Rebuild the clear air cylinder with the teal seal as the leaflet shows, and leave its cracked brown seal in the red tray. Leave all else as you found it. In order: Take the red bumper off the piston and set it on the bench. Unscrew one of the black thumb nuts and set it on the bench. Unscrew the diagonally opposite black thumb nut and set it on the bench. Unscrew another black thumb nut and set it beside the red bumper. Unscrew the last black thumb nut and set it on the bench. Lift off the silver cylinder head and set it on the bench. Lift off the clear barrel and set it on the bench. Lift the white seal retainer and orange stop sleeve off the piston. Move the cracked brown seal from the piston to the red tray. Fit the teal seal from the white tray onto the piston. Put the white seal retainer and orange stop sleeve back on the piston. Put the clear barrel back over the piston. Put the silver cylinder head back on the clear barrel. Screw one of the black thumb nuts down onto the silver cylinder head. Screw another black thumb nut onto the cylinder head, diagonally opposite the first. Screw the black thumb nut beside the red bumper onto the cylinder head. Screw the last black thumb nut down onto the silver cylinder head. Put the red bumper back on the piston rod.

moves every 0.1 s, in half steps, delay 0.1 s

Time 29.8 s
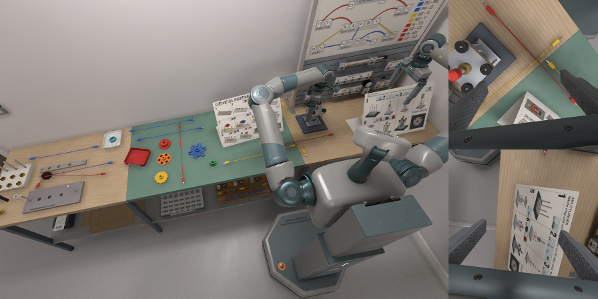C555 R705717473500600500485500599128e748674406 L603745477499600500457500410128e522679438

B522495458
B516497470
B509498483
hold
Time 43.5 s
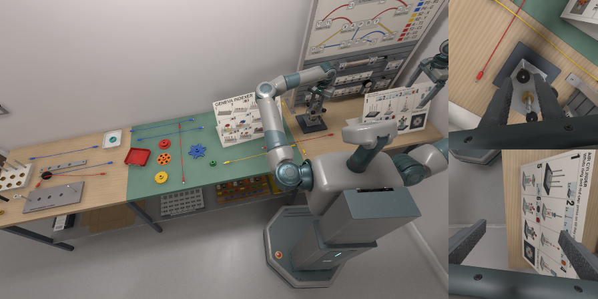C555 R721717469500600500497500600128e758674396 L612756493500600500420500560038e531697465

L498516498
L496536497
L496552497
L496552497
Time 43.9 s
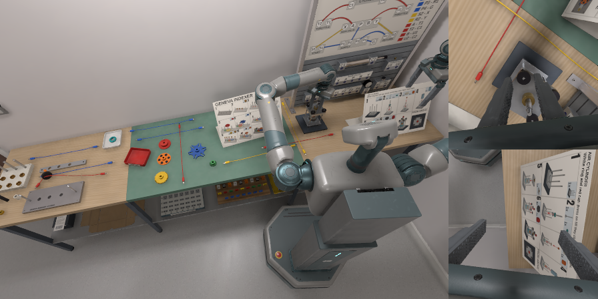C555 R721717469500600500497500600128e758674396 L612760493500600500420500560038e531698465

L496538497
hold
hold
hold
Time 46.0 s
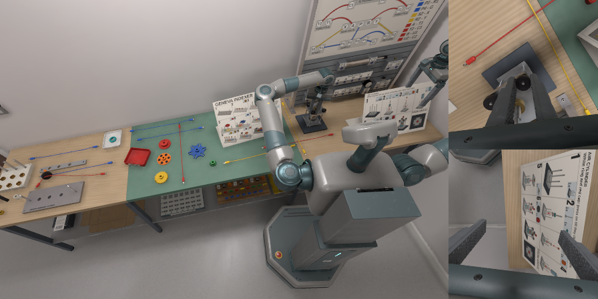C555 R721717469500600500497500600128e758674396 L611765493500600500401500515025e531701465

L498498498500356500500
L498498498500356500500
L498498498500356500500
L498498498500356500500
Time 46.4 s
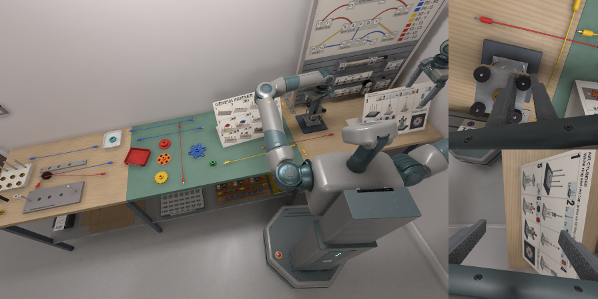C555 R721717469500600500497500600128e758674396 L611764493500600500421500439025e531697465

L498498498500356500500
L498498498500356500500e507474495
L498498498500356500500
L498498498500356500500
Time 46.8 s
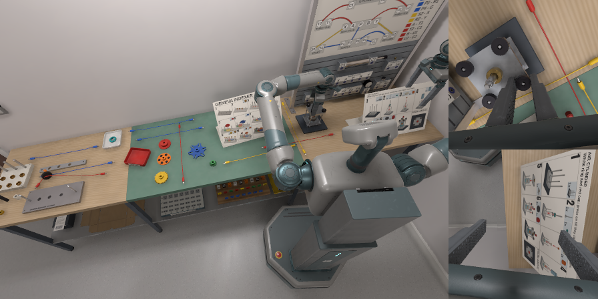C555 R721717469500600500497500600128e758674396 L611764493500600500490500400025e531694464

L498498498500356500500
L498498498500356500500
L498498498500356500500
L498498498500356500500e512470492
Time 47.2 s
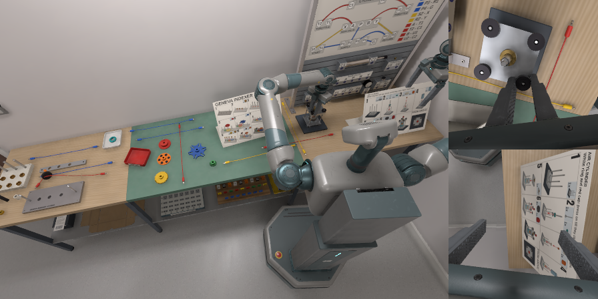C555 R721717469500600500497500600128e758674396 L611764493500600500566500425025e532690463

L498498498500358500500
L498498498500356500500
L498498498500356500500
L498498498500356500500
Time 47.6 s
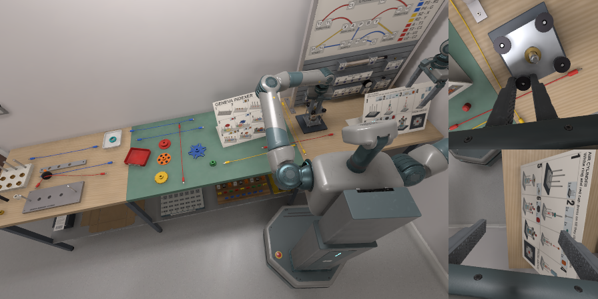C555 R721717469500600500497500600128e758674396 L611764493500600500600500496025e533684461

L498498498500356500500
L498498498500356500500e521462488
L498498498500364500500
L498498498500402500500
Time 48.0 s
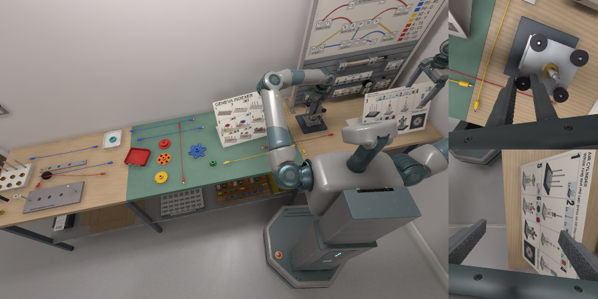C555 R721717469500600500497500600128e758673396 L611764493500600500564500577025e535677459

L498498498500446500510
L498498498500478500509
hold
hold
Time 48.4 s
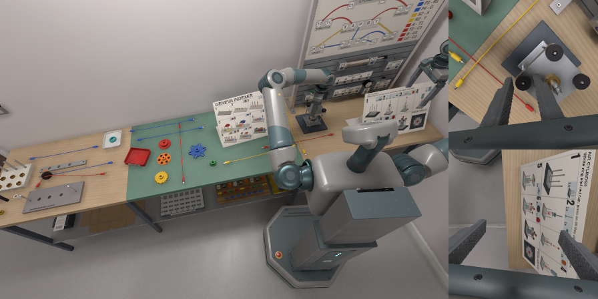C555 R721717469500600500497500600128e758674396 L611764493500600500544500590034e536675458

L498498498500508500500
L498498498500546500500
L498498498500590500500
L498498498500622500500
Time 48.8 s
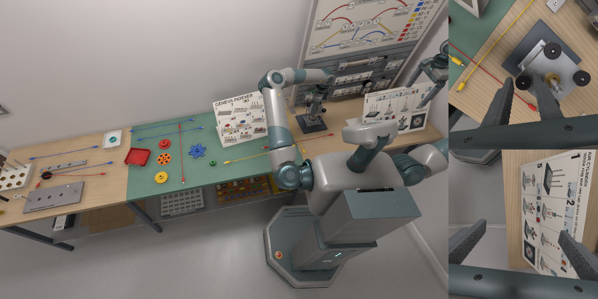C555 R721717469500600500497500600128e758673396 L612764493500600500555500584034e536675458

L496498499500638500500
L498498500500642500500
L498498498500644500500
L498498498500644500500e494534511
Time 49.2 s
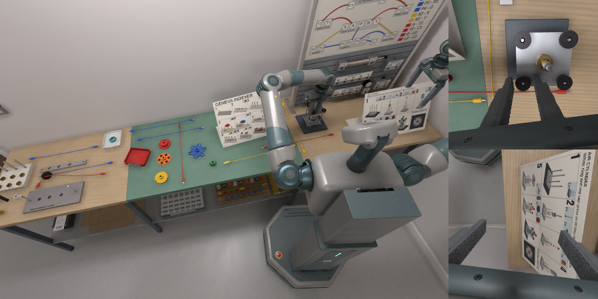C555 R721717469500600500497500600128e758673396 L612764493500600500599500512034e534683461

L498498498500644500500
L498500498500642498500
L498498498500642498500
L496500497500644500500
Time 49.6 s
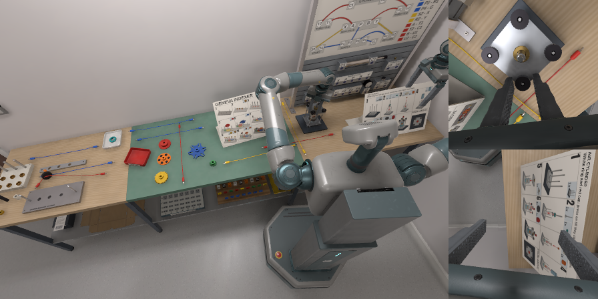C555 R721717469500600500497500600128e758673396 L612764493500600500583500444034e533687462

L496498497500644500500
L498498498500644500500e501526506
L498498498500644500500
L498498498500644500500
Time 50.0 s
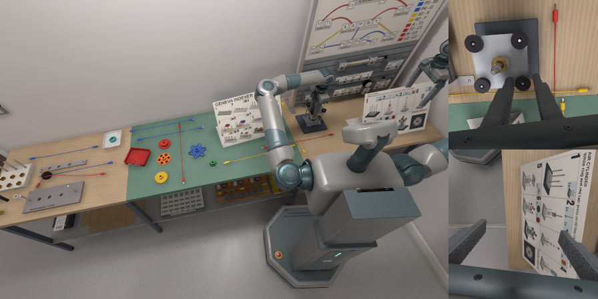C555 R721717469500600500497500600128e758674396 L611764493500600500516500401034e531692463

L498498498500644500500
L498498498500644500500
L498498500500642500500
L498500498500642500500e503518505
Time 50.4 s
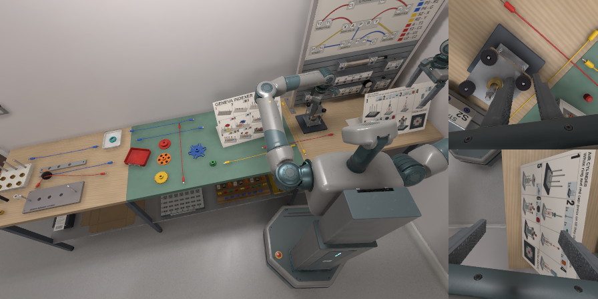C555 R721717469500600500497500600128e758674396 L611764493500600500439500421034e531696464

L498498498500644500500
L498498498500644500500
L498498498500644500500
L498500498500644500500
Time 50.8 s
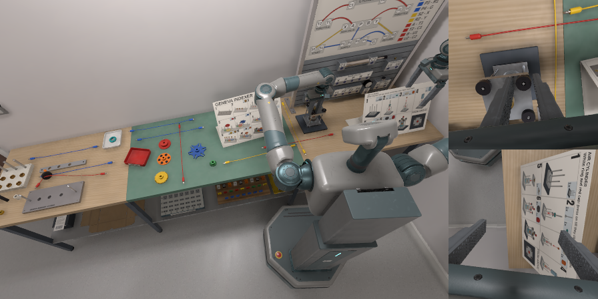C555 R721717469500600500497500600128e758674396 L611764493500600500401500490034e531699465

L498498500500636500500
L496498497500598500500
L498498498500554500500
hold
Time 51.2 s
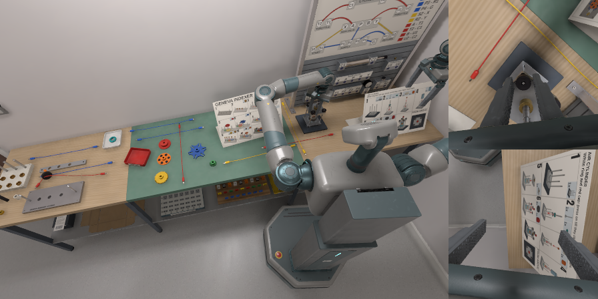C555 R721717469500600500497500600128e758674396 L612764493500600500417500556034e531702466

hold
hold
L498498498502500500466
hold
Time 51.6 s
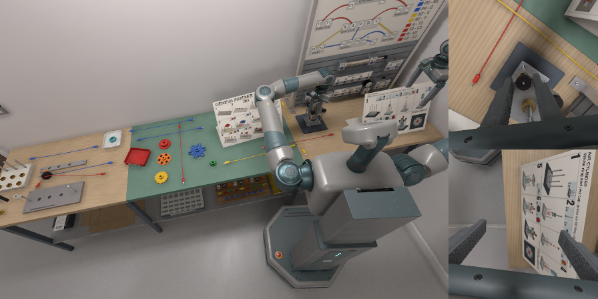C555 R721717469500600500497500600128e758674396 L611764493500600500420500560026e531703466

hold
L498498498500500500500
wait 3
L498498498500454500500
L498498498500410500500e504488499
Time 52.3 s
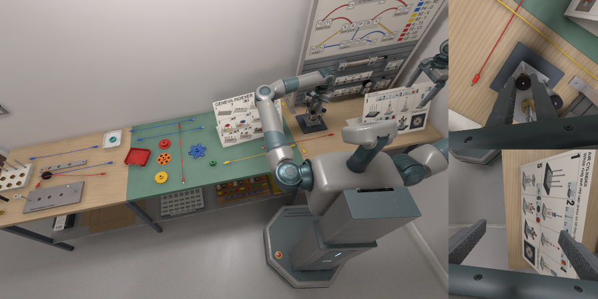C555 R721717469500600500497500600128e758674396 L611764493500600500419500559026e531702466

L498498498500374500500
L498498498500362500500
L498498498500358500500
L499498496500356500500
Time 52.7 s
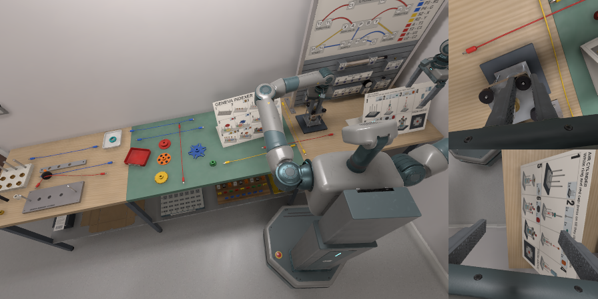C555 R721717469500600500497500600128e758674396 L611764493500600500401500485026e531700465

L499498496500356500500e507480497
L499498496500356500500
L499498496500356500500
L500498498500356500500
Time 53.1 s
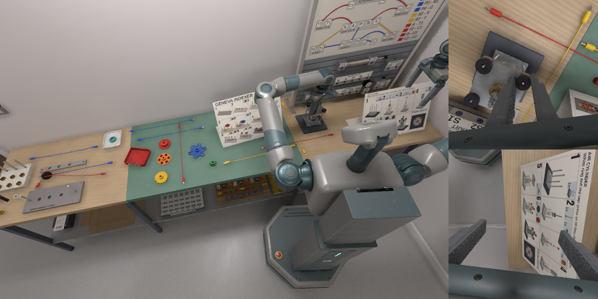C555 R721717469500600500497500600128e758674396 L611764493500600500435500424026e531697465

L500498498500356500500e507476495
L500498498500358500500
L500498498500358500500
L500498498500356500500
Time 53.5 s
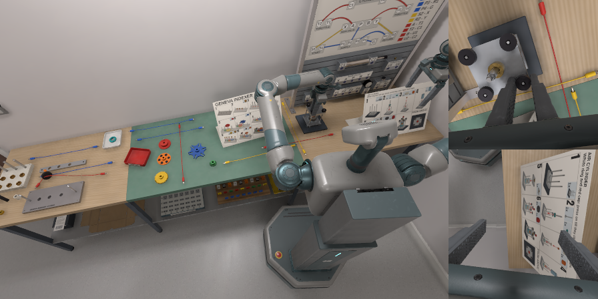C555 R721717469500600500497500600128e758674396 L611764493500600500511500401026e531693464

L500498498500356500500
L500498498500356500500
L500498498500356500500e510470492
L500498498502356500500
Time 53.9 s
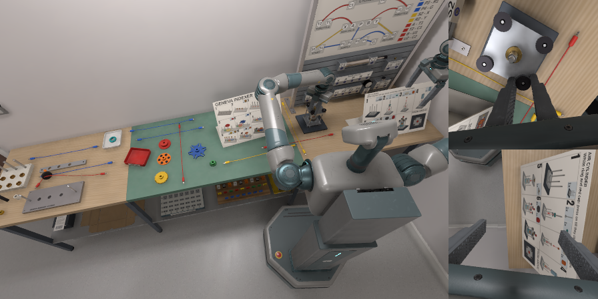C555 R721717469500600500497500600128e758674396 L611764493500600500580500440026e532689463

L500498498502356500500
L500498498502356500500
L498498498502356500500
L498498498502356500500
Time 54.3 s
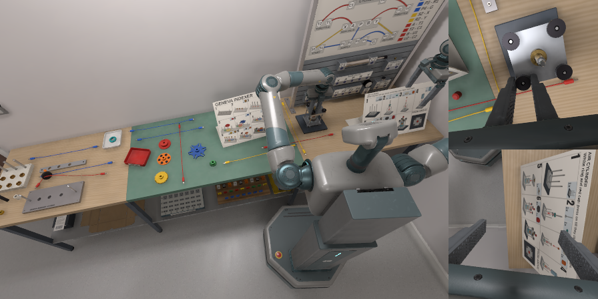C555 R721717469500600500497500600128e758674396 L611764493500600500599500517026e533684461

L498498498500356500500e519462487
L498498498500364500500
L498498498500402500500
L498498498500446500510
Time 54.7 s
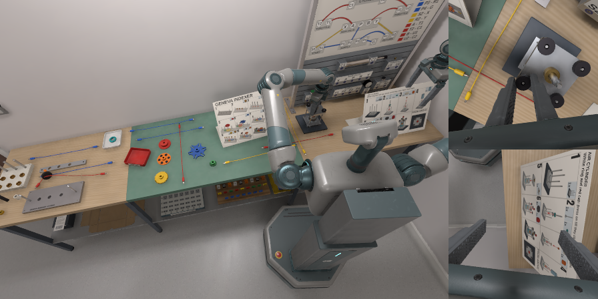C555 R721717469500600500497500600128e758674396 L611764493500600500557500582026e535677459

L498498498500478500508
L498498500500500500500
L498498500500544500500
L498498498500590500500
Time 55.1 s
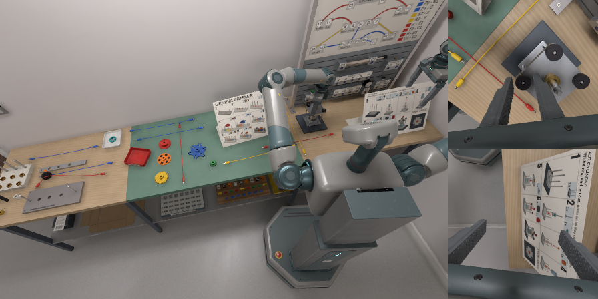C555 R721717469500600500497500600128e758674396 L612764493500600500546500589036e536675458

L496498497500624500500
L496498497500638500500
L496498499500642500500
L498498498500642500500
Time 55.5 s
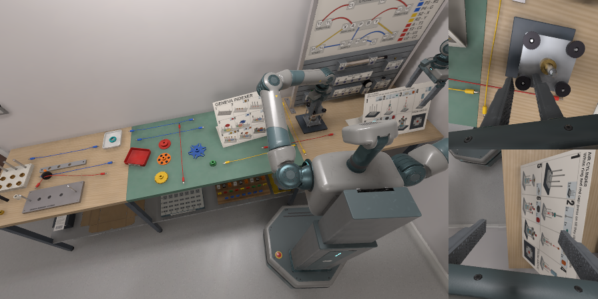C555 R721717469500600500497500600128e758673396 L611764493500600500591500541034e534680460

L498498498500642498500
L498498498500644498500e494530509
L498498498500644500500
L498498500500644500500
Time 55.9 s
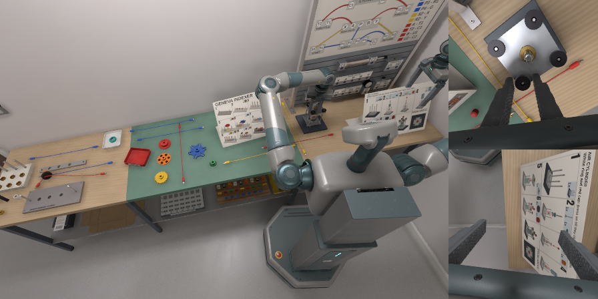C555 R721717469500600500497500600128e758674396 L611764493500600500593500462034e533686462

L498498498500644500500
L496500497500642500500
L498498498500642500500
L498500498500644500500
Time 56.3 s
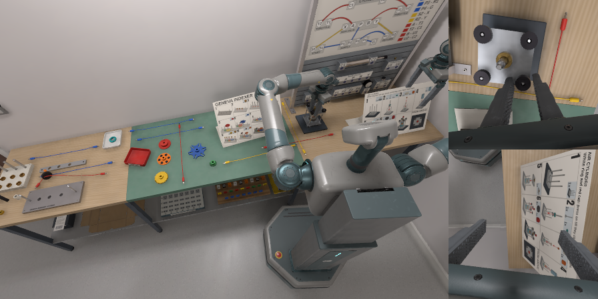C555 R721717469500600500497500600128e758674396 L611764493500600500536500407034e532691463

L498498498500644500500
L498498498500644500500e501526506
L498498498500644500500
L498498498500644500500
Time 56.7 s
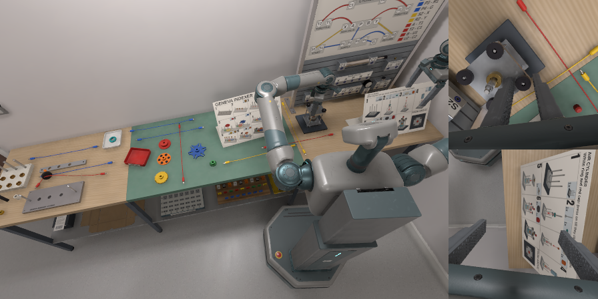C555 R721717469500600500497500600128e758674396 L611764493500600500457500410034e531695464

L498500498500644500500
L498498500500644500500e505520505
L498498498500644500500
L498498498500642500500
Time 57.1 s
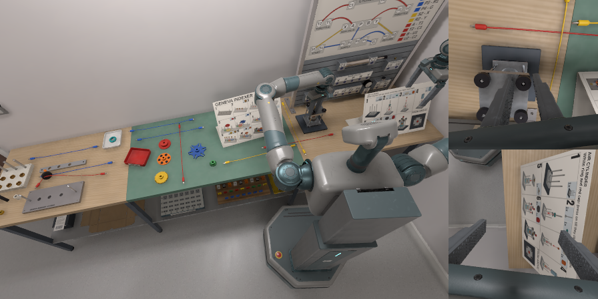C555 R721717469500600500497500600128e758674396 L611764493500600500405500470034e531699465

L498498498500642500500
L496498497500636500500
L498498498500598500500
L498498498500556500500
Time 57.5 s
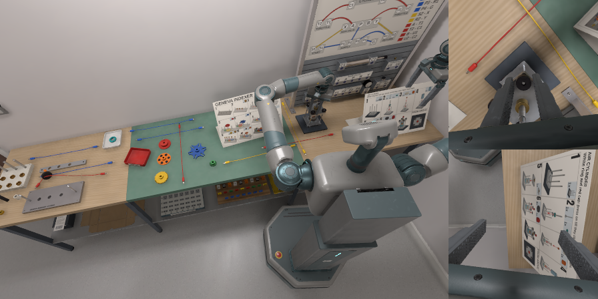C555 R721717469500600500497500600128e758674396 L612764493500600500412500547034e531702465

hold
L498498498
hold
L498498498502500500466
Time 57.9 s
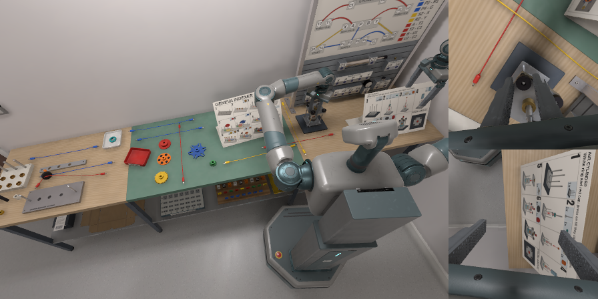C555 R721717469500600500497500600128e758674396 L612764493500600500420500560034e531703466

hold
L498498498
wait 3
L498498498500454500500e504490499
L498498498500408500500
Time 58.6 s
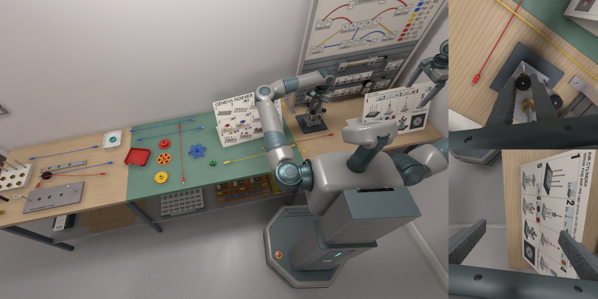C555 R721717469500600500497500600128e758674396 L611764493500600500420500560026e531703466

L498498498500374500500
L498498498500362500500
L498498498500358500500
L498498498500356500500
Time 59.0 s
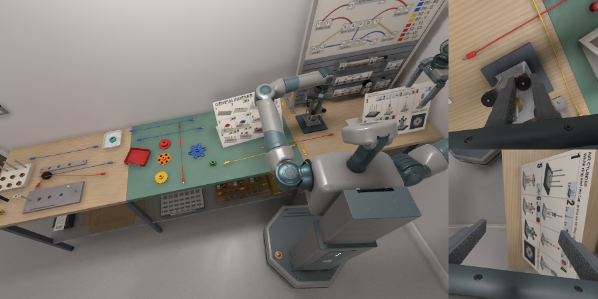C555 R721717469500600500497500600128e758674396 L611764493500600500400500506026e531700465

L498498498500356500500e505480497
L498498498500356500500
L498498498500356500500
L498498498500356500500
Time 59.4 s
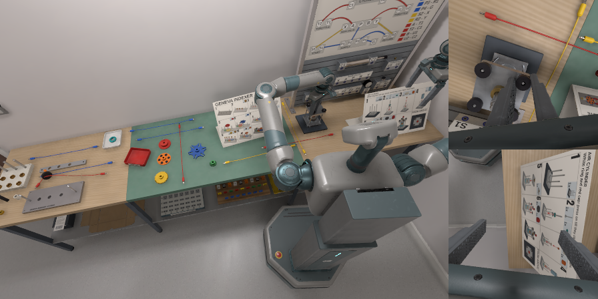C555 R721717469500600500497500600128e758674396 L611764493500600500427500431026e531697465

L498498498500356500500
L498498498500356500500e509476496
L498498498500356500500
L498498498500356500500
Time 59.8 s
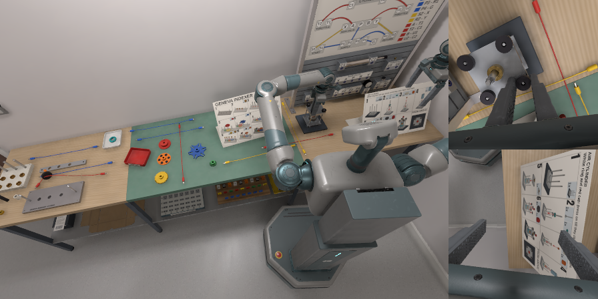C555 R721717469500600500497500600128e758674396 L611764493500600500501500400026e531694464

L498498498500356500500
L498498498500356500500
L498498498500356500500e512470492
L498498498500356500500
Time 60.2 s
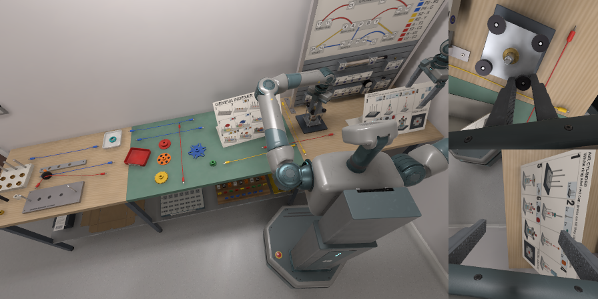C555 R721717469500600500497500600128e758674396 L611764493500600500573500432026e532689463

L498498498500356500500
L498498498500356500500
L498498498500358500500
L498498498500358500500
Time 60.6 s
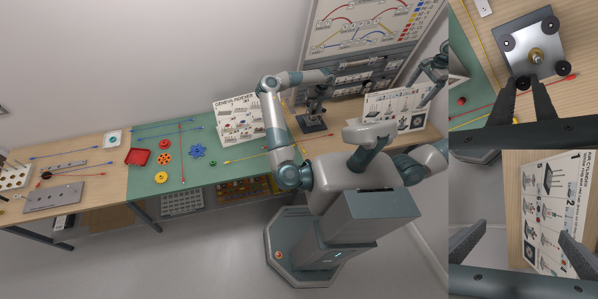C555 R721717469500600500497500600128e758674396 L611764493500600500600500507026e533684461

L498498498500356500500
L498498498500364500500
L498498498500402500500
L498498498500446500510
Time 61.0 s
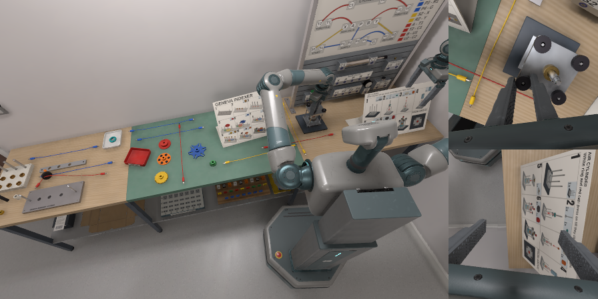C555 R721717469500600500497500600128e758674396 L611764493500600500564500577026e535678459

L498498498500478500508
hold
hold
L498498498500508500500
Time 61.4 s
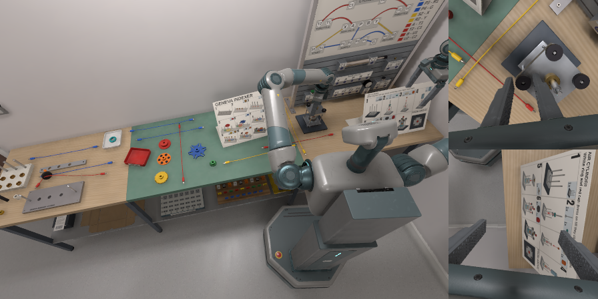C555 R721717469500600500497500600128e758674396 L612764493500600500544500590034e535677459

L498498498500546500500e503508505
L498498498500588500500
L498498500500622500500
L498498498500636500500
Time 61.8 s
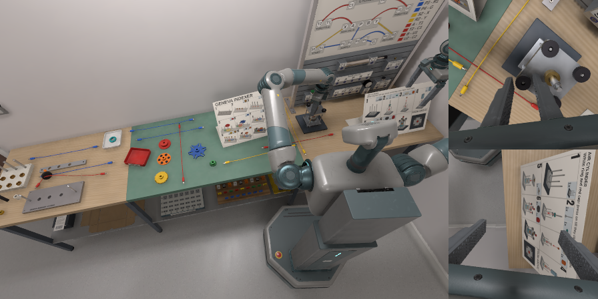C555 R721717469500600500497500600128e758674396 L612764493500600500561500579034e535678459

L496500499500642500500
L496498497500644500500
L498498498500644500500
L498498498500644498500
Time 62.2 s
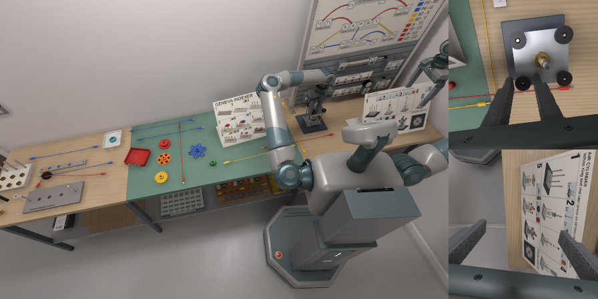C555 R721717469500600500497500600128e758674396 L611764493500600500599500512034e533684461

L498498498500644500500
L498500498500644500500e496528507
L498500498500644500500
L498498498500642500500
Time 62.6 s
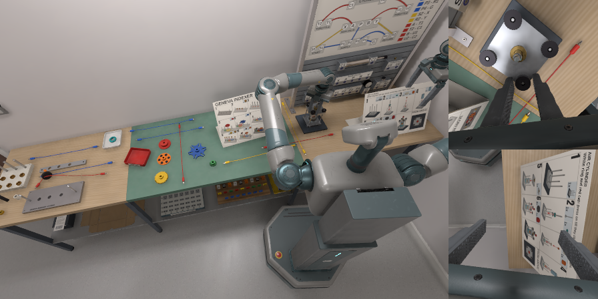C555 R721717469500600500497500600128e758674396 L611764493500600500570500428034e532690463

L496498497500642500500
L498498500500644500500
L498498498500644500500
L498498498500644500500
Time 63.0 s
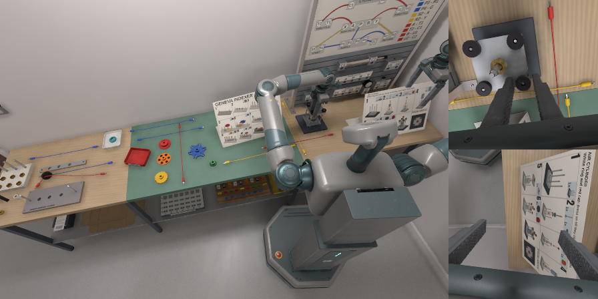C555 R721717469500600500497500600128e758674396 L611764493500600500506500400034e531693464

L498498498500644500500e501520504
L498498498500644500500
L498498498500644500500
L498498498500642500500
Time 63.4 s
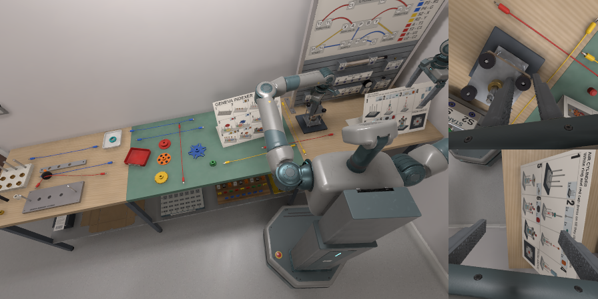C555 R721717469500600500497500600128e758674396 L611764493500600500431500427034e531697465

L498498498500642500500
L498500498500644500500
L498498498500644500500
L496498497500636502500e506514503
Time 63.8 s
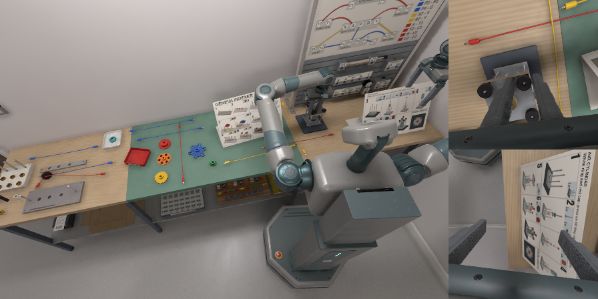C555 R721717469500600500497500600128e758674396 L611764493500600500401500510034e531702465

L498498498500598500500
hold
L498498498500522500500
hold
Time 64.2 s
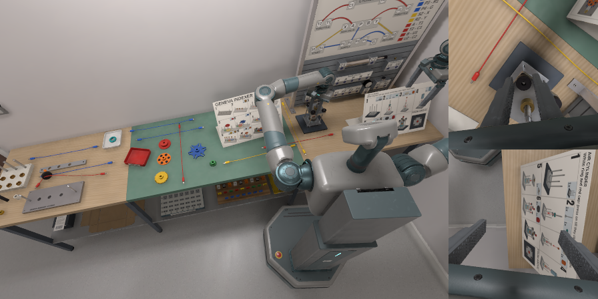C555 R721717469500600500497500600128e758674396 L612764493500600500418500557034e531702466

hold
L498498498500500500466
hold
hold
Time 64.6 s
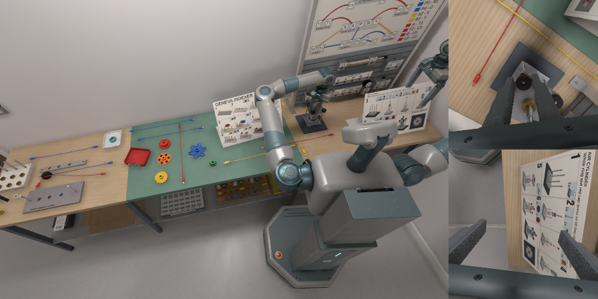C555 R721717469500600500497500600128e758674396 L611764493500600500420500560026e531702466

hold
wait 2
L498498498500454500500
L498498498500408500500
L498498498500374500500
